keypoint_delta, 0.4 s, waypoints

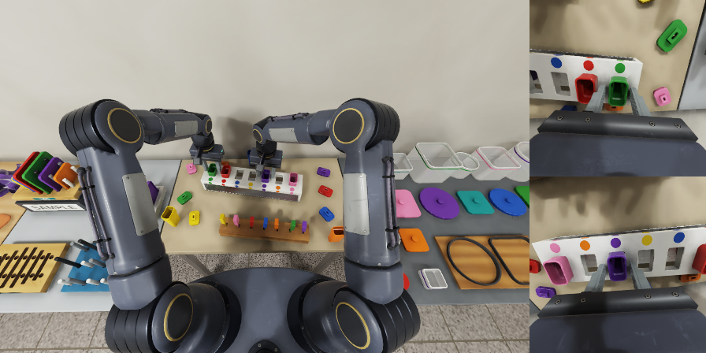R 5 652 480, -1 100 -1, -99 0 14, 44. L -208 654 510, 1 100 -1, -99 1 15, 44. Base. Camera 748, 0 81 58, 100 0 0

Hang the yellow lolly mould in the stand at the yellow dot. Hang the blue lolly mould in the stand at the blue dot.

R483457532519500506484501511 L478456469501501501501501499 B500500500
